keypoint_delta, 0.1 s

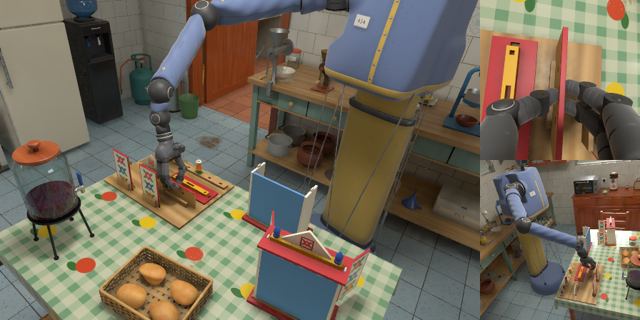R -205 793 1023, 23 92 -33, -59 -14 -80, 2, tips 0 -12 175, 15 13 177, -15 12 176. Base. Camera 880, 3 55 84, 100 -6 0

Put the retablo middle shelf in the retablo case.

R501484499497499497502501505t500518491i500484493m500487495 B500500500
